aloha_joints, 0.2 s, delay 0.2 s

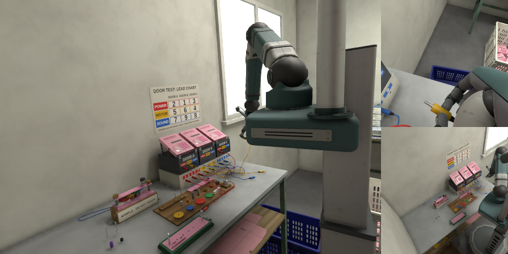R joints 56 49 111 -4 66, 385 -417 203, 51 23 -83, -31 -85 -43, 0, tips 19 36 106, 19 56 108, 7 46 62. Torso joints 841. Camera -76 733 527, 58 -79 -18, -81 -57 -10
[0.978, 0.854, 1.946, -0.066, 1.157, 0.00, 0.019, 0.036, 0.106, 0.019, 0.056, 0.108, 0.007, 0.046, 0.062, 0.841]

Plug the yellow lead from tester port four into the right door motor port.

[0.907, 1.095, 1.602, 0.136, 1.265, 0.00, 0.021, 0.056, 0.093, 0.023, 0.038, 0.095, 0.007, 0.045, 0.062, 0.841]
